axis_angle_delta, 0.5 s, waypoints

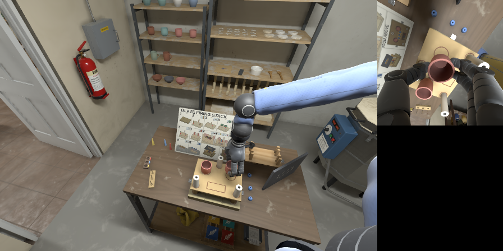R 534 -346 189, -1 -1 -100, -99 11 0, 40, tips 0 -32 176, 15 32 178, -15 31 178. Base. Camera 135 -30 904, 71 -18 -68, -25 -97 0

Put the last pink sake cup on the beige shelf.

position: -0.2 -1.2 -2.9; rotation: -0.79 0.09 0.60 0.6; gripper: 2.5; thumb: 0.0 1.9 -0.6; index: 0.0 -1.6 -0.4; middle: 0.0 -1.6 -0.4
base: 0.0 0.0 0.0
